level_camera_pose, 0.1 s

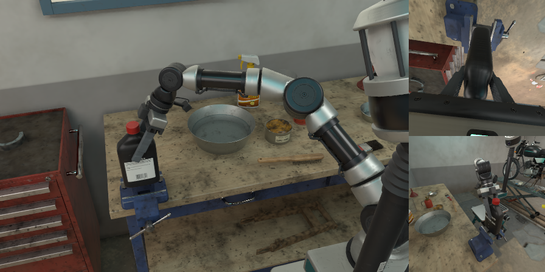R -227 730 901, -48 87 -12, 24 0 -97, 57. Camera 1906, -1 60 80, 100 2 0
R443683475452587488524500403057

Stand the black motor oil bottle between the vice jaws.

R443688475451587488524500403047
